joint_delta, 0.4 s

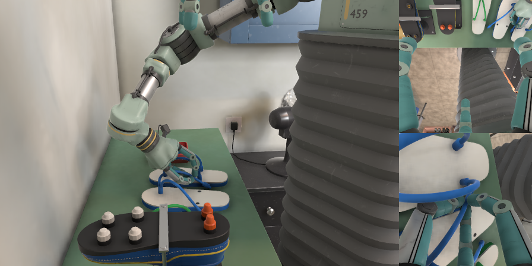R joints 53 45 -91 69 137 -109 -49, 326 -329 826, -65 18 -73, -12 93 34, 5, tips 0 -10 146, 10 6 146, -8 5 145. L joints 111 1 -90 85 -107 113 -43, 446 -81 1241, 0 0 -100, 0 -100 0, 142, tips 0 82 147, 71 -41 147, -71 -41 147. Torso joints 506. Base. Camera 774 336 1257, -55 -76 -36, -81 59 0

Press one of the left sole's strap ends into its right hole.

R520502490470605449537495t500507497i490493494m509495495 B500500500
